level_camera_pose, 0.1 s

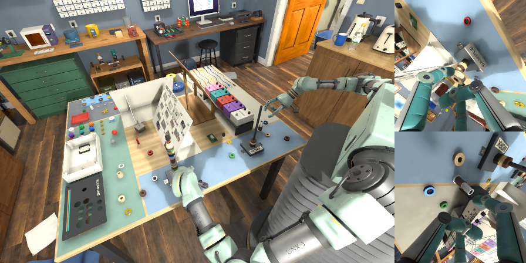R 408 742 893, -64 76 -10, -74 -65 -15, 51, tips 0 29 102, 31 18 147, -31 18 147. L -106 725 463, -16 75 64, 17 66 -73, 35, tips 0 -29 103, 19 -10 147, -24 -11 148. Base. Camera 857, -4 70 71, 100 5 0
R602686473436576490426435485051t500500500i500500500m500500500 L473681366484575564517566427035t500500500i500500500m500500500 B500500500

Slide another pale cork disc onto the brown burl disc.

R596691485435576489426435485051i501500500 L486672373488575565513566426020i491501497m508501498
